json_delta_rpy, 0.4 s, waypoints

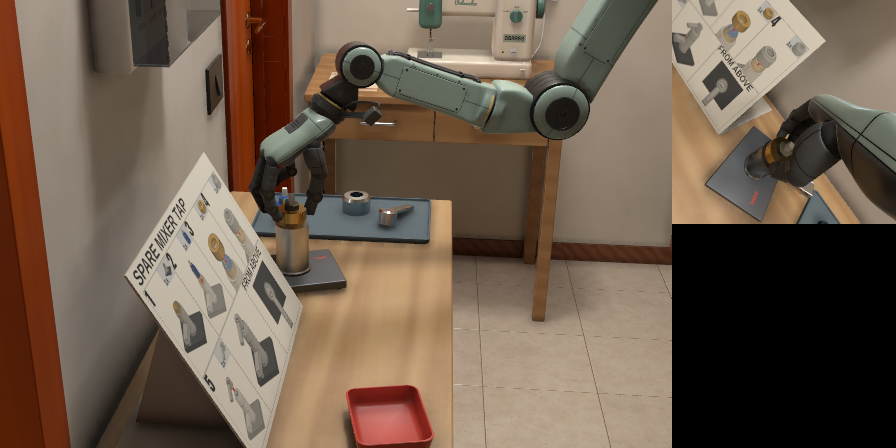R 603 354 132, 0 -1 -100, 72 69 0, 39, tips 20 27 149, 30 85 150, 8 85 150, -13 51 67. Base. Camera -116 1730 790, 38 -83 -41, -91 -42 0

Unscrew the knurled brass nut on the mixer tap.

{"arm": {"position": {"x": 0.9, "y": 0.8, "z": -0.1}, "rotation": {"roll": 0.6, "pitch": 0.1, "yaw": 32.2}, "grip": 0.21, "thumb": {"thumb_x": 2.5, "thumb_y": 36.1, "thumb_z": -12.0}, "index": {"index_x": -2.0, "index_y": -17.1, "index_z": -4.2}, "middle": {"middle_x": -0.2, "middle_y": -16.9, "middle_z": -5.7}, "ring": {"ring_x": 0.0, "ring_y": 0.0, "ring_z": -0.1}}, "base": {"forward": 0.2, "left": 0.0, "turn_left": 0.0}}
